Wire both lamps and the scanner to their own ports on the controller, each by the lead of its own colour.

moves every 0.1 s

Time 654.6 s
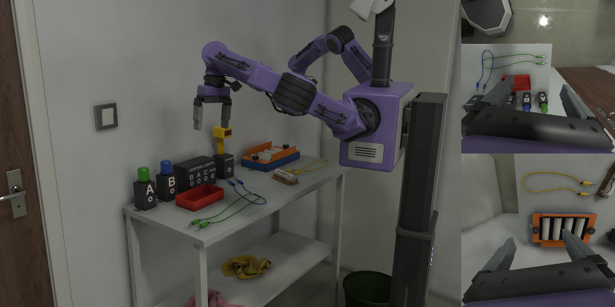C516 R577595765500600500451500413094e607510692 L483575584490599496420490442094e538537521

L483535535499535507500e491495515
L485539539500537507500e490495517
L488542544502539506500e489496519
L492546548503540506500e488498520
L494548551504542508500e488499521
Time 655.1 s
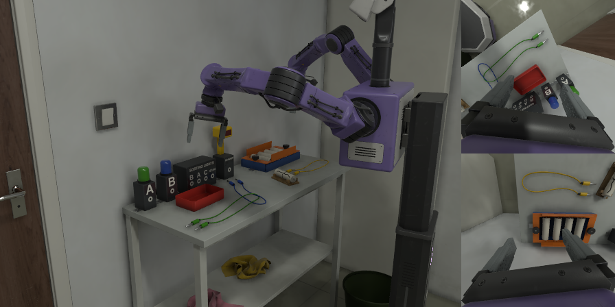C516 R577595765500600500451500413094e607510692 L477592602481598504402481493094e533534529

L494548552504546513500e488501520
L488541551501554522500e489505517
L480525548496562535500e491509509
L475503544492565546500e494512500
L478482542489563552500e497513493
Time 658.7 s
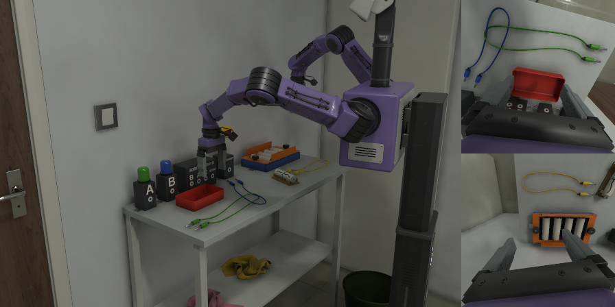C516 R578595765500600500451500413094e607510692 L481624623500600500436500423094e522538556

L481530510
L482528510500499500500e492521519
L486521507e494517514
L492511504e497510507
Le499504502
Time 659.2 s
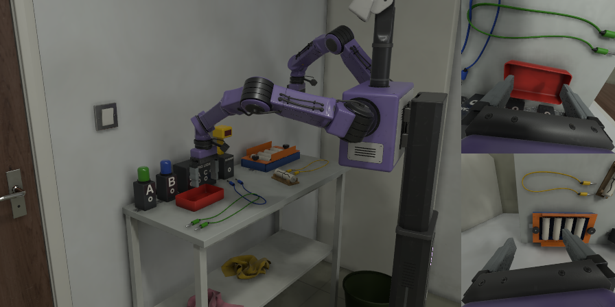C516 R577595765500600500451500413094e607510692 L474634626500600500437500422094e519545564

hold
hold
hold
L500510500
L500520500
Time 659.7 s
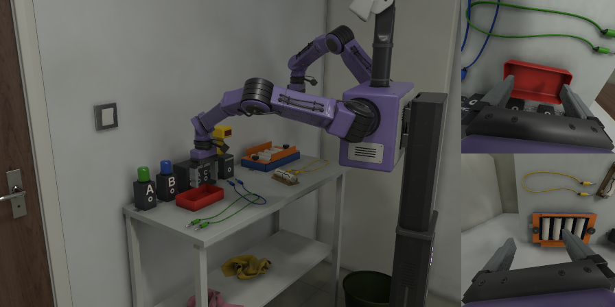C516 R577595765500600500451500413094e607511692 L474634626500600500437500422094e519546564

L501531500
L500535500500501501500
L502533499
L505527496e497513500
L510516492
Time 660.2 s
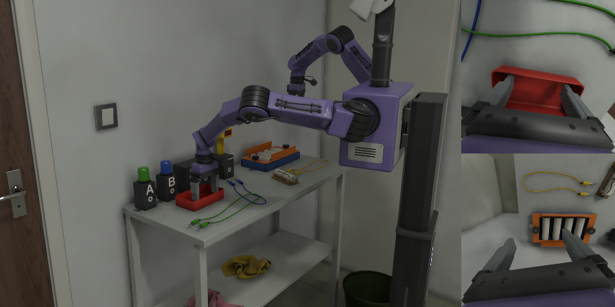C516 R577595765500600500451500413094e607511692 L475649626500600500436500423094e518552567

L515507488
L518502486
L518500485
L517500487
L514500488
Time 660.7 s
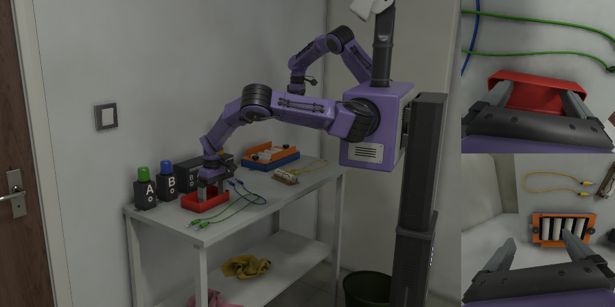C516 R577595765500600500451500413094e607511692 L482650621499600500436500423094e518549560

L510500492
hold
hold
hold
hold
L499492501
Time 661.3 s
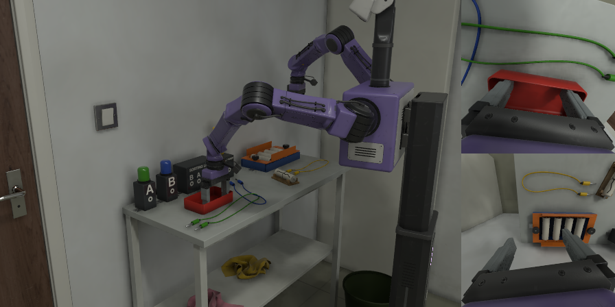C516 R577595765500600500451500413094e607511692 L484651619499600500436500423094e519548558

L498482502500500499460e502494496
L499468507500500500460e504487496
L502461515501501500460e504486499
L508460529502505503474
L513465542504508504500
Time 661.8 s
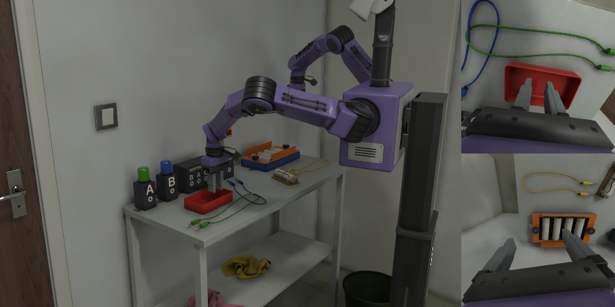C516 R577595765500600500451500413094e607510692 L484640622499600501436500423028e520543558

L517473552506512506500
L519481556507513507500e502493523
L521490558508515507500
L521496560509515507500
L521502560510516507500
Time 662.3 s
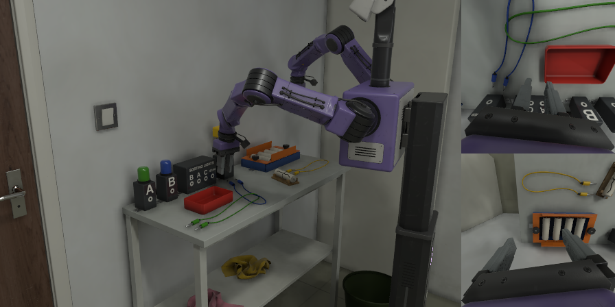C516 R577595765500600500451500413094e607510692 L493630647490599512421500438028e521539569

L521507560510515507500e500511531
L520515555509513505500
L517519548508511504500
L513520535506508503500
L508516523504505502500
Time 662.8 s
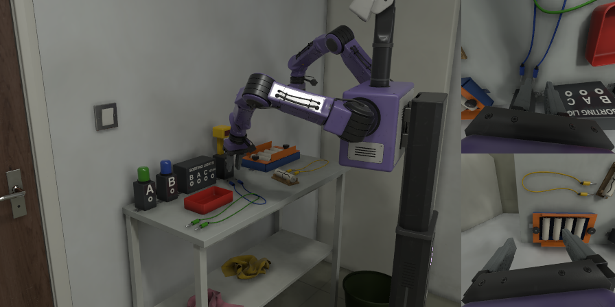C516 R577595765500600500451500413094e607510692 L501636670486596526411500455028e522545582

L504510511503502501500
hold
hold
hold
hold
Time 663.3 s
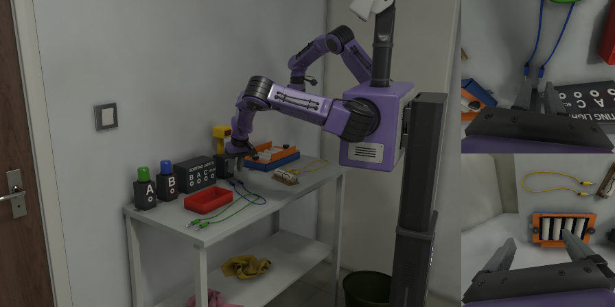C516 R577595765500600500451500413094e607510692 L502638673486595529410500456028e522546584

L497509501
L495519502500499500500
L494528503
L495530503e499519509
L496527502e499518507
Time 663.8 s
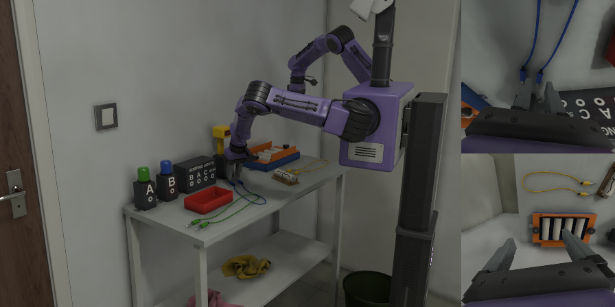C516 R577595765500600500451500413094e607510692 L500646674486595529411500455028e522551587

L498522501e499516506
L499513500500500501500e500508503
hold
hold
hold
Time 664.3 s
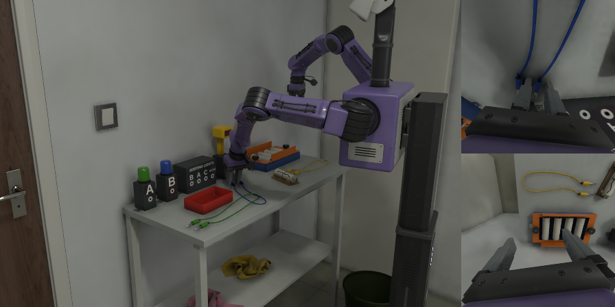C516 R577595765500600500451500413094e607510692 L500652674485595529411500455028e521555589

L500501499
L501502499
L501504499501500500500
L501504499
L500504499
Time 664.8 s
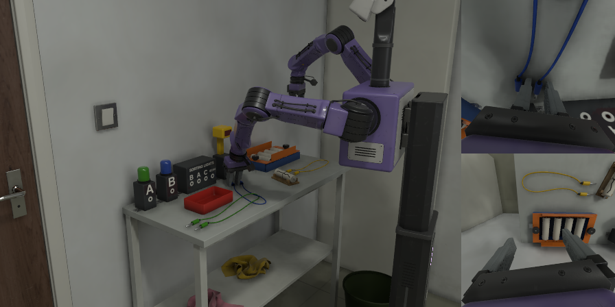C516 R577595765500600500451500413094e607510692 L500654674485594529410500455028e521556589

L500504500
hold
L500500500
hold
hold
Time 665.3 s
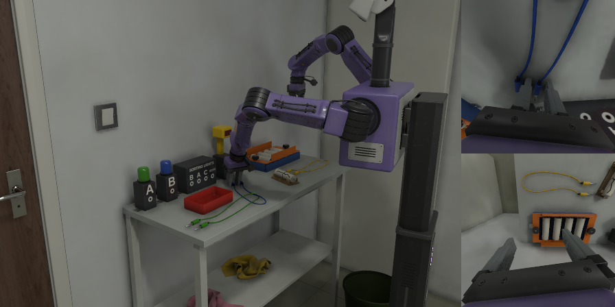C516 R577595765500600500451500413094e607510692 L500654674485594529410500455028e521556589

hold
hold
hold
L500500501
L499500502499499500500
hold
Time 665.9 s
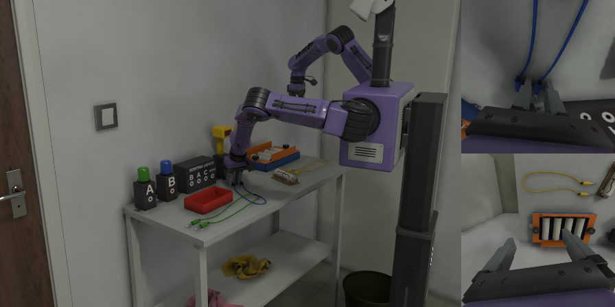C516 R577595765500600500451500413094e607510692 L500654674485595529411500455028e521556589

hold
hold
hold
L500500499500500500472
hold
hold
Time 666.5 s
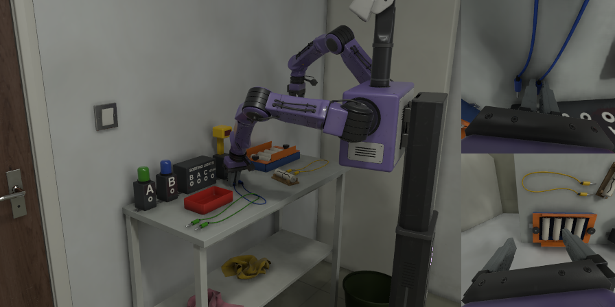C516 R577595765500600500451500413094e607510692 L500654674485595528411500454012e522556590

L500500500
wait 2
L501492500
L501483500
L500469500
L500458499
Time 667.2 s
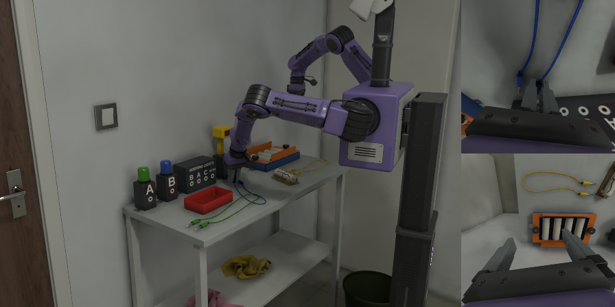C516 R577595765500600500451500413094e607510692 L500650674485595528411500455012e522553588

L499448497e501473482
L497446494500499500500e501474480
L491458488500494499500
L484474481500487499500
L478489476500482499500
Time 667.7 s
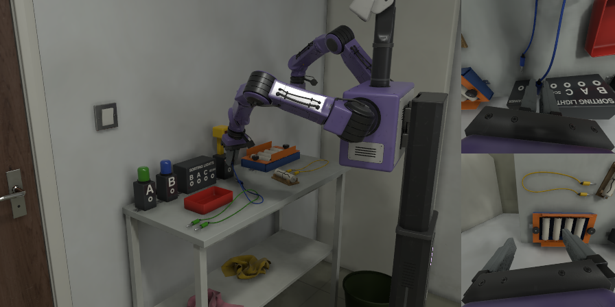C516 R578595765500600500451500413094e607510692 L497629671484595528414500449012e522542581

L477495475500480500500
L478498476500481500500
L480498478500482500500e501493492
L483499481500486500500e500496492
L487499485500490500500e499499493
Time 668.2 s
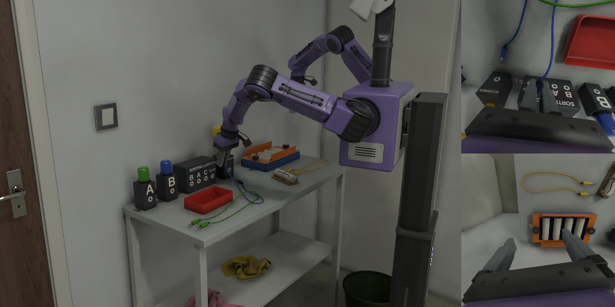C516 R577595765500600500451500413094e607510692 L488628660477595523431501427012e523538577

L492500490
L497499496
hold
hold
hold
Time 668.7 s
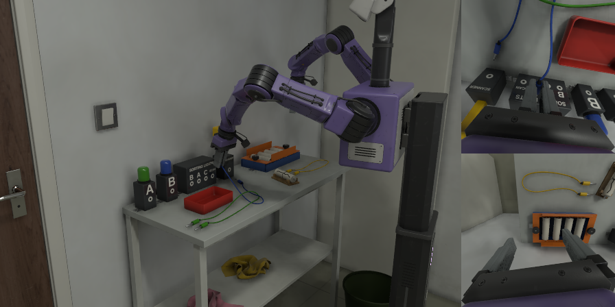C516 R577595765500600500451500413094e607510692 L486628658476595522435501424012e523537575

L496504496
L490509491
L484514485499500500500
L480517482
L478519480
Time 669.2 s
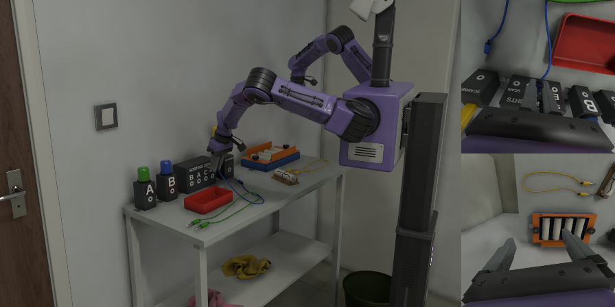C516 R577595765500600500451500413094e607510692 L482632654476595521434500424012e522540573

L478520480
L478520481
L479519482e494517491
L483518487e495516495
L487516493e496514499
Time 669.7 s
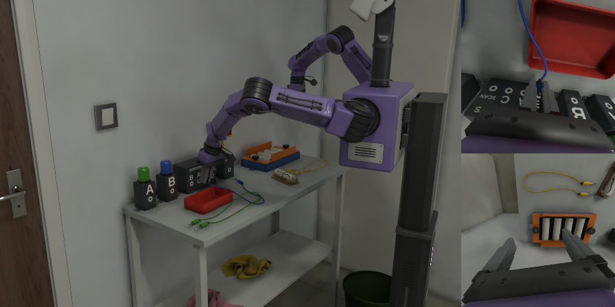C516 R577595765500600500451500413094e607511692 L472640646476595521435500424012e519547570

L492515499e498510504
L495513502e498510506
L496508503e499507505
L497504503e499506503
L496500503
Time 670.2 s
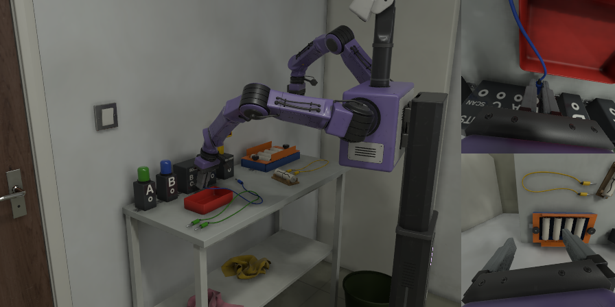C516 R577595765500600500451500413094e607510692 L470645646476595521435500424012e518551572

L495500504
L492500507
L491500508
L490500510
L490500510
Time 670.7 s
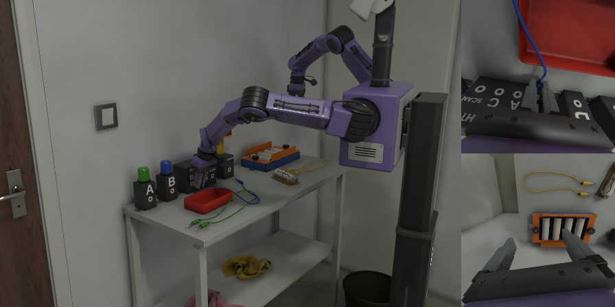C516 R577595765500600500451500413094e607510692 L466645648476595520435500424012e518553574

L489500511
L488500511
L487499512
L486500513
R498502503 L488500513
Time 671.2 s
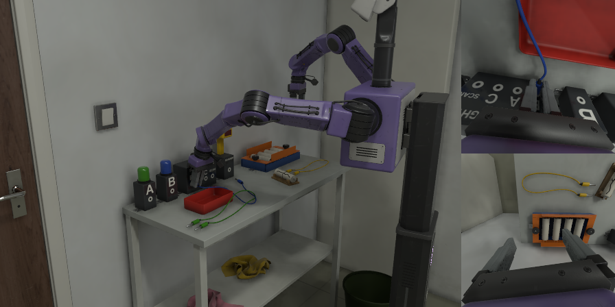C516 R578594765500600500451500413094e607510692 L463645651477595519435500424012e518557579

L491500510
hold
hold
hold
L497500504
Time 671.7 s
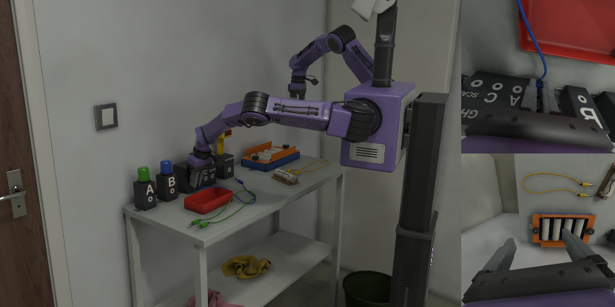C516 R578594764500600500451500413094e607510692 L463645651477596519435499424012e519558580

R497503503 L502500500
L503500499
L503499499501500501500
R500500500
hold
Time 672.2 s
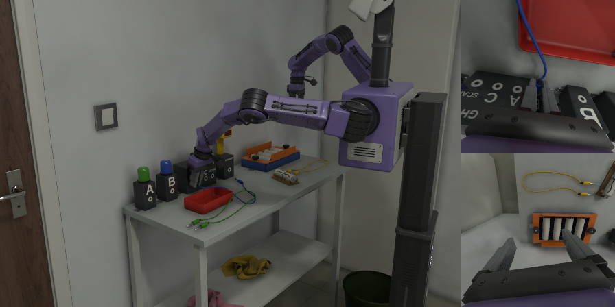C516 R577595765500600500451500413094e607510692 L463645651475595520435499424012e518555578

R500499499
L501499500500500500500 B500500500
hold
hold
hold
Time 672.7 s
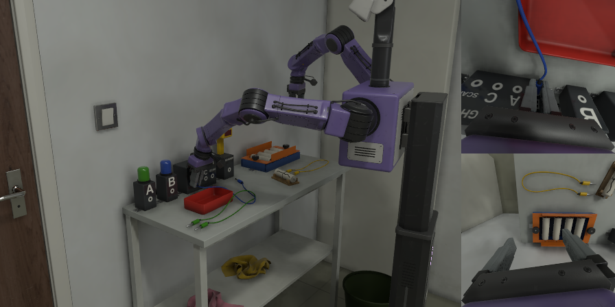C516 R577595765500600500451500413094e607510692 L463645651475595520435499424012e518555578

L500500500
hold
hold
hold
L500500500500500500516
hold
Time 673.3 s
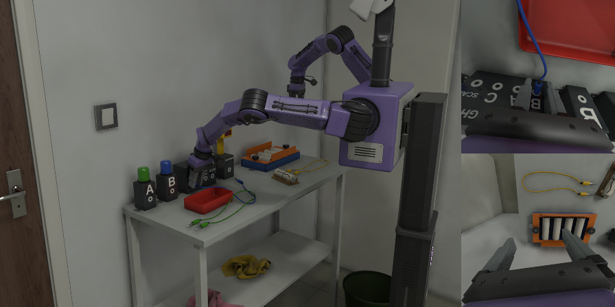C516 R577595765500600500451500413094e607510692 L463645651475595520435499424028e518555578

hold
hold
R500500500 L505491497
L510481494
L522469493500502500500
L535465495500504500500
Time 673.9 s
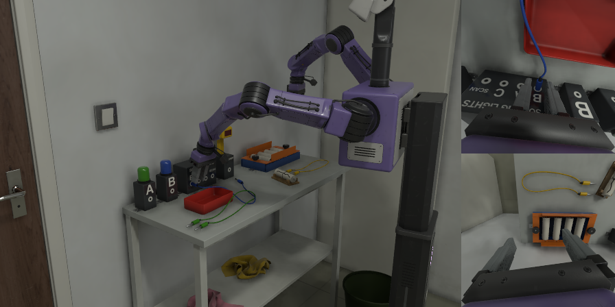C516 R577595765500600500451500413094e607510692 L467639650475595521434499425028e519550575

L550468502500507500500e508465481
L558476510500510499500e508472488
L561484524500513499500e507481501
L558490535500515499500
L554498544500515499500
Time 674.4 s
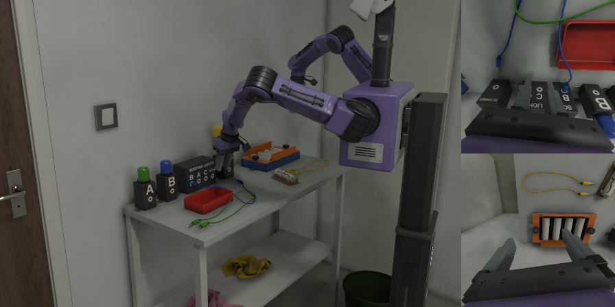C516 R577595765500600500451500413094e607510692 L492630658479595525422500437028e522538572

L550504548501515499500e506502534
L546513546501513499500e505509536
L541520540501512500500e504514534
L531522529500509500500
L522518519
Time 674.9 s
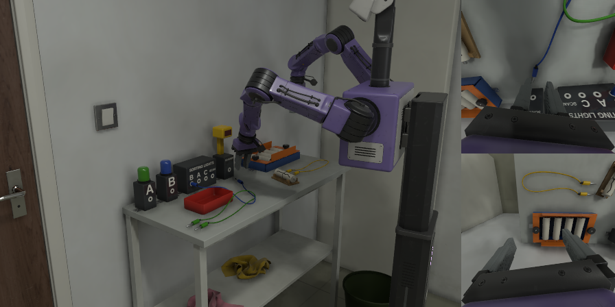C516 R577595765500600500451500413094e607510692 L510636676485595528412500452028e524541587

L511511509
L505505503501501500500
hold
hold
hold
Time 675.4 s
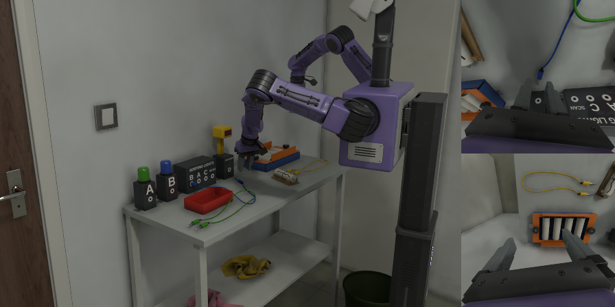C516 R577595765500600500451500413094e607510692 L512638677485594529412501453028e525542590

L498506502
L495513504
L493522506499500500500
L492527507
L494527506
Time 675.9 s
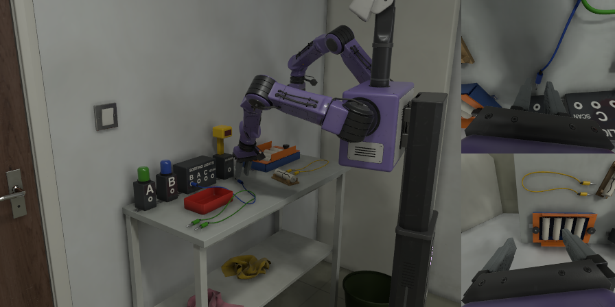C516 R577595765500600500451500413094e607510692 L509645679485595528411500454028e525547593

L496524504e499518507
L498519501e499514504
L500516500e499512503
L500510500
hold
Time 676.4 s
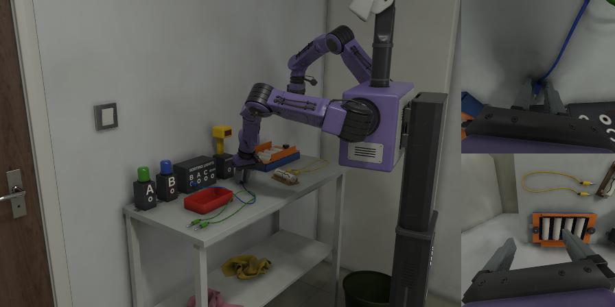C516 R577595765500600500451500413094e607510692 L508654680485595528411500453028e524554596

hold
hold
L500500499500500500472
hold
L500500500
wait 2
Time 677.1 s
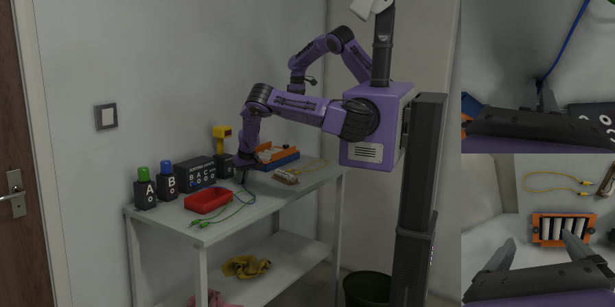C516 R577595765500600500451500413094e607510692 L508654680485595528411500453012e524554596

hold
L500491500
L500480498
L497464494500499500500
L494453488500497500500e498472479
L488446481500494500500
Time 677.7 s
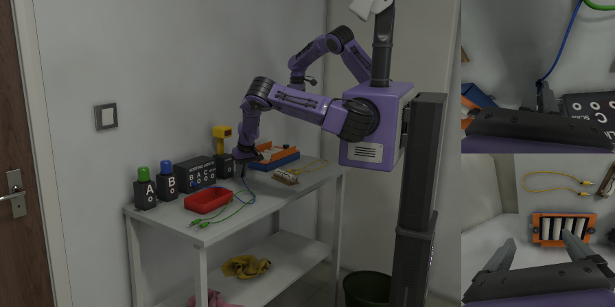C516 R577595765500600500451500413094e607510692 L508644678485595528412500452012e524547592

L484445474500491500500
L476453465500489500500
L469463458500488500500e499477460
L461478453499487500500e496489459
L456490451499487500500
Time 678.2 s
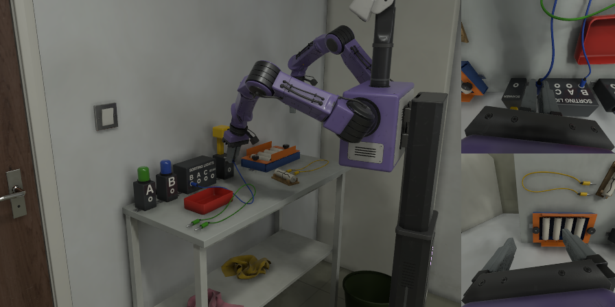C516 R577595765500600500451500413094e607511692 L497624663480594526421500439012e524535576

L453500451499488499500
L452505454500489500500
L453508458500490500500e494512475
L455509463500491501500e494514480
L464508472499493500500
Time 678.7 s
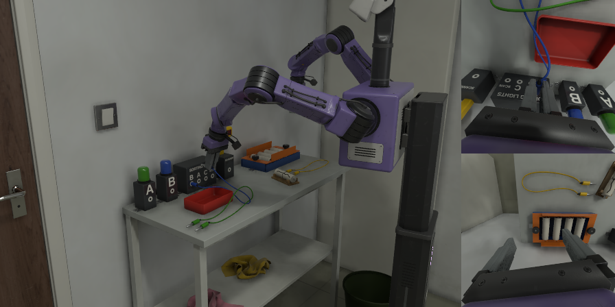C516 R577595765500600500451500413094e607511692 L476626644477595522432500427012e522538563

L474506481
L486503490
hold
hold
hold
